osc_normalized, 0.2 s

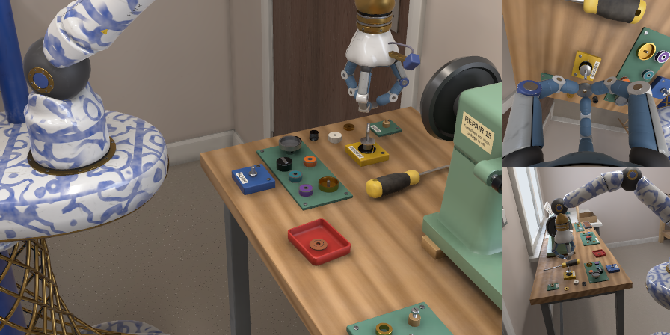R 604 -16 107, 0 0 -100, -100 -6 0, 21, tips 0 -21 133, 15 8 133, -16 8 133. Base. Camera 306 -1210 738, 6 85 -53, 100 -8 -3

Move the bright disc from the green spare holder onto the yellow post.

[-0.006, 0.001, -0.041, 0.000, 0.000, 0.000, 0.90, 0.000, 0.009, -0.003, 0.000, 0.000, 0.000, 0.000, 0.000, 0.000, 0.000, 0.000, 0.000]
